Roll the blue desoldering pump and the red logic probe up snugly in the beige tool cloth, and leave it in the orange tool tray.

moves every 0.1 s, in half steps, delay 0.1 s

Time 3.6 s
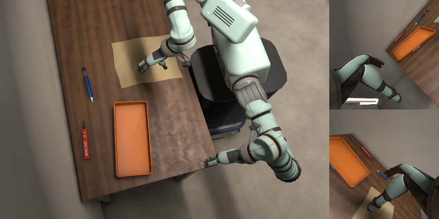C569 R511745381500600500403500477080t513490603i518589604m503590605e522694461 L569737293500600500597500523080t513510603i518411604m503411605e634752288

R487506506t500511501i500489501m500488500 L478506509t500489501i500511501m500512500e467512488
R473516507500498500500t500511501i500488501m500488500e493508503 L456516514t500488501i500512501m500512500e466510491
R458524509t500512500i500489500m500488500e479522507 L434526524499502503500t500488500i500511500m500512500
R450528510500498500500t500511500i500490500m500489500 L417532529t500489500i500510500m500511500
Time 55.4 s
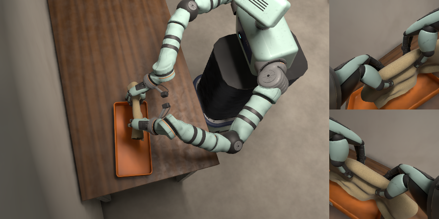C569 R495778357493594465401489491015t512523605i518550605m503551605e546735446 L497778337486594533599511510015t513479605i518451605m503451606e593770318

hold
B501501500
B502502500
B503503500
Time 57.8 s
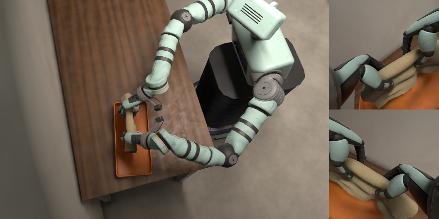C569 R488777344493593465401489490015t512523605i518550605m503551605e540735432 L490777324486594533599511510015t513479605i518451605m503451606e586770304

B505505500
B505506500
B506507500
B506508500
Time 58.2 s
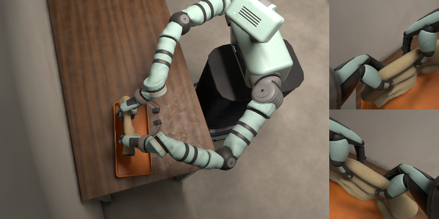C569 R486778340493594465401489490015t512523605i518550605m503551605e538735429 L489778320486594533599511510015t513479605i518451605m503451606e584770301

B506508500
B506507500
B506506500
B505505500
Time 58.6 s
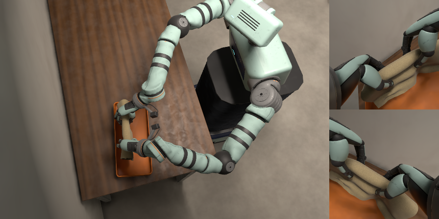C569 R485778336493594465401489490015t512523605i518550605m503551605e536735426 L487778316486593533599511510015t513479605i518451605m503451606e583770297

B503505500
B502503500
hold
hold
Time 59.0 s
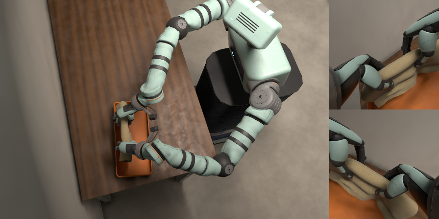C569 R484778335493594465401489490015t512523605i518550605m503551605e535734424 L486778315486593533599511510015t513479605i518451605m503451606e582770295

hold
hold
hold
hold
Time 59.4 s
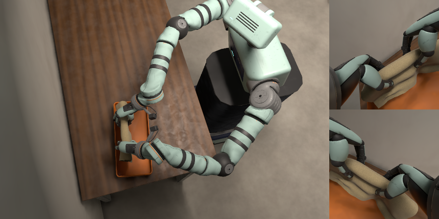C569 R484778335493594465401489490015t512523605i518550605m503551605e535735424 L486778315486594533599511510015t513479605i518451605m503451606e582770296

hold
hold
R502504504 L501504502
R501516502 L501514502
R501530502 L498530501
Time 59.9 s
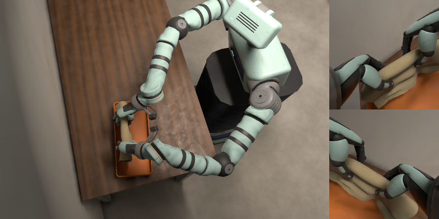C569 R484779335493594465401489490015t512523605i518550605m503551605e535736424 L486779315486593533599511510015t513479605i518451605m503451606e582771296

R498540501 L497542499
R501544502 L502544499
R508544503m500498500 L507544501
R519538503 L516538502
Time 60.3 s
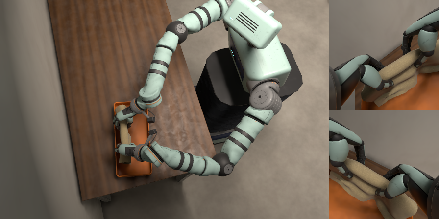C569 R483789334493594465401489490015t512523605i518550605m503551605e535742423 L486789314486594533599511510015t513479605i518451605m503451606e584777296

R525534507 L525530502
R529528507 L530528504
R531526506 L531528506
R530524504 L528524505
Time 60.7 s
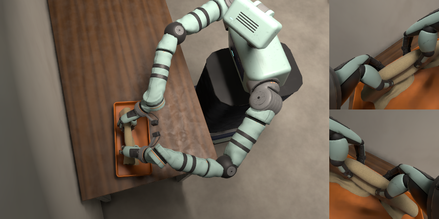C569 R488797335493593465401489491015t512523605i518550605m503551606e534743424 L491797315486594532599511510015t513479605i518451605m503451606e591781295

R528520505 L526520504
R524516505 L523516503
R519514505 L519512503
R515510504 L514508503
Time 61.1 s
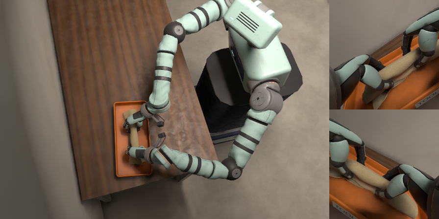C569 R494801335493593465401489490017t512522605i518551605m503551606e534744425 L496801315486593533599511510016t513480605i518450606m503451606e596784293

R508506503i500498500 L510506502
R503502503 Li499502500
hold
hold
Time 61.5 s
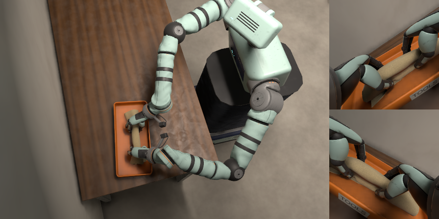C569 R495803336493593465401489490017t513522605i518551606m503551606e534744425 L497802315486593533599511510016t513480605i518450606m503451606e597784293

Li500502499
L501500502
hold
hold
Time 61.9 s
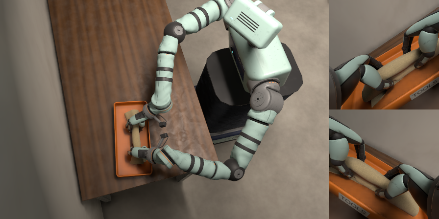C569 R495803336493594465401489490017t513522605i518551606m503551606e534744425 L497803315486593533599511510016t513480605i518450606m503451606e597784293

L499500503m500502499
R498498501t500500499i500503500m500502500 L496500502t499500500i500497500m500497500
R494496501t500493500i500511500m500511500 L494498501t499506500i500488500m500488500
R491494499t500489500i500516500m500517500 L491498499t499509500i500482500m500481500
R488492498t500489500i500514500m500516499 L489494500t499510500i500484500
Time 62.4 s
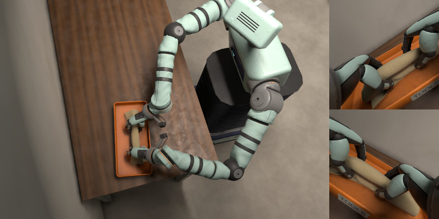C569 R494803335493594465401489490025t512519605i518557606m503556606e534745424 L496803315486594533599511510025t513482605i518444606m503445606e596784294

R491488499 L490490502500500500500m500490499
R494484501 L492486501
R494484502 L494482501t500501500
R494484502 L494482501
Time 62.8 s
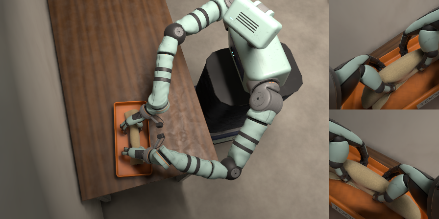C569 R492801335493594465401489490045t512510605i518568606m503569605e534744424 L494801315487593533599511510046t512490605i518432606m503432605e593783294

R492482501 L492484501
R490484502 L488484503
R486488504 L486486502
R484490503 L483488501
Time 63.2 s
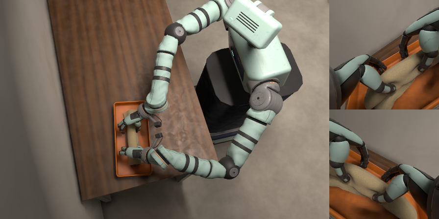C569 R489798334493594465401489490046t512510605i518568606m503569605e535744423 L491799315487593533599511510046t512490605i518432606m503432605e590781295

R483488501 L483488501
R486478502 L487478501500500500500
R493466503 L494466501
R508456508502500499500 L508454499497500499500
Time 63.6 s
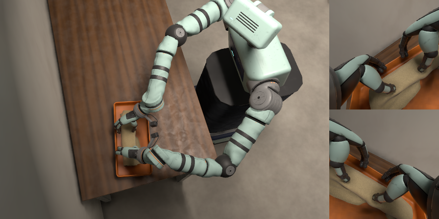C569 R485795334493594465401489490046t512510605i518568606m503569605e536743422 L487795314487593533599510510046t512490605i518432606m503432605e586778296

R523450514504500498500 L524450496495500498500
R541448524510500498500 L545450489489500496500
R560452533516500497500 L564452481484500494500
R571454539520500496500 L576454479482500493500
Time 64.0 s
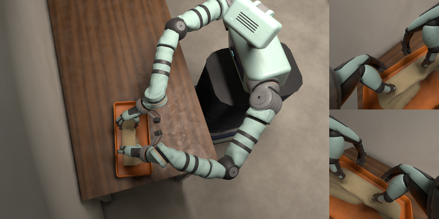C569 R492785337494595470401491490046t512510605i518568606m503569605e534731427 L494786312489596527599509510046t512490605i518431606m503432605e592771290

R577456543521502493500 L583456475481500491500e551464467
R580458544523502492500e510450513 L585458475481498491500
R580458544524502494500e514450507 L585458475481498491500
R576458541522502495500 L581458476481500491500
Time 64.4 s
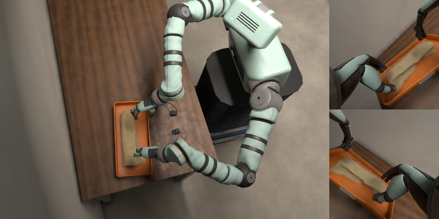C569 R508776347497599486401495490046t512510605i518568606m503569605e537718431 L512777306494599513599505510046t512490605i518431606m503432605e606761283

R571462539522500495500 L575462477483500490500
R555472531517500495500 L556472485486500493500
R535480520511500495500 L537480491491500495500
R517490510 L517490495496500495500
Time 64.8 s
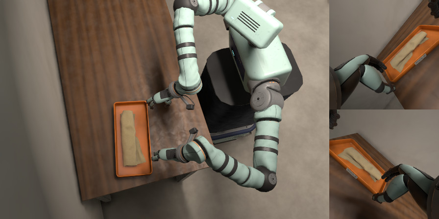C569 R521770355499600498401499490046t512510605i518568606m503569605e541709432 L527770301499600501600501510046t512490605i518431606m503432605e616752280

L506496499
hold
hold
hold
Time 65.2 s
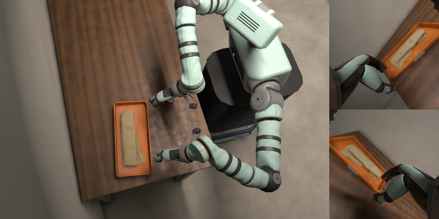C569 R523769355500600500401500490046t512510605i518568606m503569605e541709432 L528770301501600500600499510046t512490605i518431606m503432605e617751280

hold
R502496504 L493500503500500504500t501505500i500494500m500494500
L482508503499500509500t501511500i500489500m500489500
L468516507499500513500t500516500i500484500m500484500
L456524508497500519500t500516498i500487499m500484500
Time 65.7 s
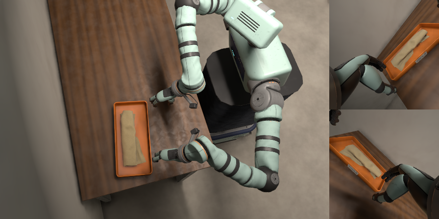C569 R523769355500600500401500490046t512510605i518568606m503569605e541709432 L523772301495600500599505510066t513500605i518421606m503422605e615755280

L447528509496500521500t500511498i500492499e466566512
L446530510497500523500i500496499m500494500
L444530511498500525500
L445530513498500525500i500497499
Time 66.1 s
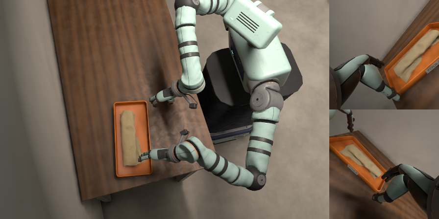C569 R523769355500600500401500490046t512510605i518568606m503569605e541709432 L510779302478598498597522509080t513510603i518413605m503411605e608768283

L446530512497500523500
L448530511497500523500
L454532509498498520500
L465536509498498516500
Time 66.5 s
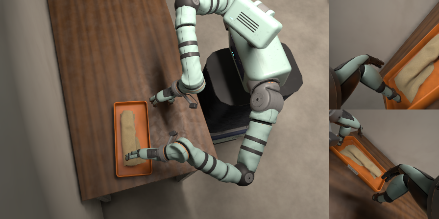C569 R523769355500600500401500490046t512510605i518568606m503569605e541709432 L498787304463593496593537509080t513511603i518411604m503410605e603780289

L480538509498500510500
L490538507
L495534504
L500526504501500502500
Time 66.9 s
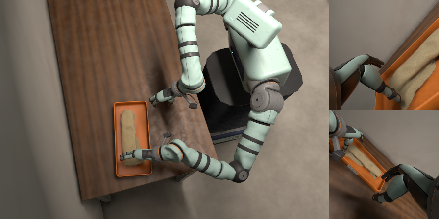C569 R523769355500600500401500490046t512510605i518568606m503569605e541709432 L495795305460591495591541509080t513511603i518411604m503410605e602786292

L502520504
L502514504
L502508504
L501502502
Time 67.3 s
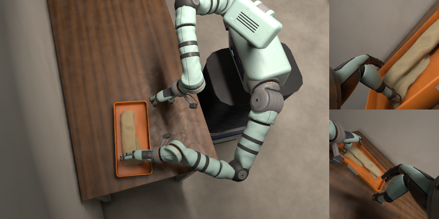C569 R523769355500600500401500490046t512510605i518568606m503569605e541709432 L494799305459591496591541509080t513511603i518411604m503410605e603789293

hold
L501500502
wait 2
L498500501
L492500501
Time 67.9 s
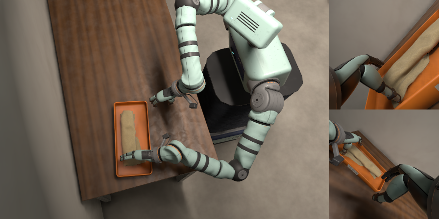C569 R523769355500600500401500490046t512510605i518568606m503569605e541709432 L494799305460591496591541509080t513511603i518411604m503410605e603789293

L486500502
L484498503
L483498501t501498501
L481498502
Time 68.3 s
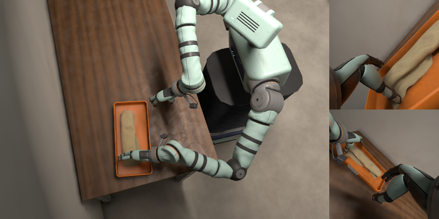C569 R523769355500600500401500490046t512510605i518568606m503569605e541709432 L491799305460592496591540509080t512512603i518411604m503410605e599788294

L484496503
L486494502t501497501
L490488502
L496478502
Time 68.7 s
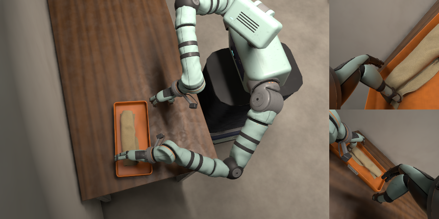C569 R523769355500600500401500490046t512510605i518568606m503569605e541709432 L488799305460591496591540509080t513510604i518411604m503410605e596788295

L503464501t499501500
L509454501
L518450501499500498500
L528446499500500496500
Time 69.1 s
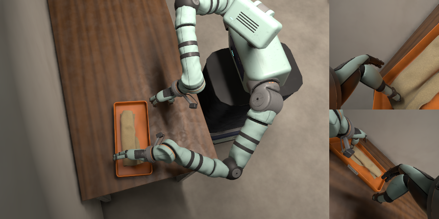C569 R523769355500600500401500490046t512510605i518568606m503569605e541709432 L488792305459591496591541509080t513510603i518411604m503410605e596784293

L549446497501500491500
L569448492502500484500
L581448491502500480500
L584450492502500480500
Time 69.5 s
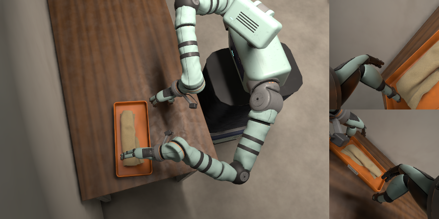C569 R523769355500600500401500490046t512510605i518568606m503569605e541709432 L500781303467594497594533510080t513510603i518411604m503410605e603774286

L584450492502500480500
L581452491501500478500e544438477
L567460493503502481500e535450485
L549472497503502486500e527464491
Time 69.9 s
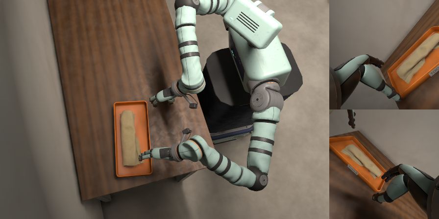C569 R523769355500600500401500490046t512510605i518568606m503569605e541709432 L518771302481598497598519510080t513510603i518411604m503410605e614760281

L526484500
L509492501
hold
hold
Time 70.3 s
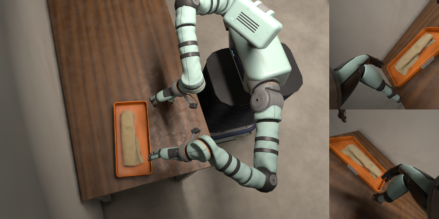C569 R523769355500600500401500490046t512510605i518568606m503569605e541709432 L523769301486599499598515510080t513510603i518411604m503410605e616757280

hold
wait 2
L503498501
hold
L503496501
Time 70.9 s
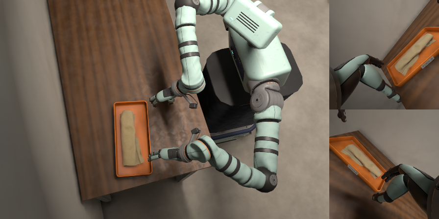C569 R523769355500600500401500490046t512510605i518568606m503569605e541709432 L523769301486599499599514510080t513510603i518411604m503410605e616757280

hold
hold
hold
hold
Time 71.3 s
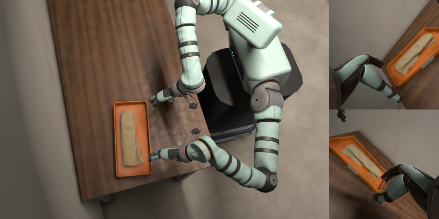C569 R523769355500600500401500490046t512510605i518568606m503569605e541709432 L523769301486599499599514510080t513510603i518411604m503410605e617757280

hold
hold
hold
hold
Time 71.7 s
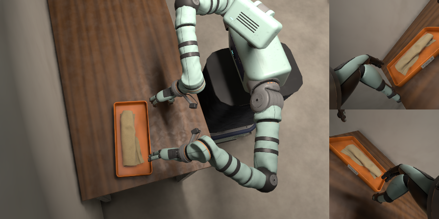C569 R523769355500600500401500490046t512510605i518568606m503569605e541709432 L523769301486599499599514510080t513510603i518411604m503410605e617757280

done
